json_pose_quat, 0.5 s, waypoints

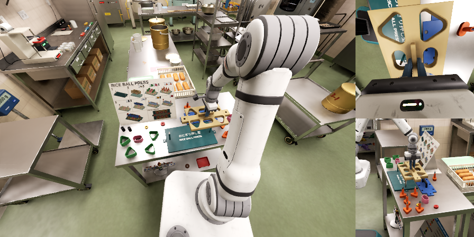R 508 -1 156, 1 0 -100, 97 25 0, 12. Camera 0 154 735, 62 3 -78, 5 -100 0
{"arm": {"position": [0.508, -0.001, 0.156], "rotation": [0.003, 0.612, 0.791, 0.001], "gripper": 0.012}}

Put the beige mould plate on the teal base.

{"arm": {"position": [0.445, 0.029, 0.164], "rotation": [0.001, 0.612, 0.791, 0.000], "gripper": 0.000}}
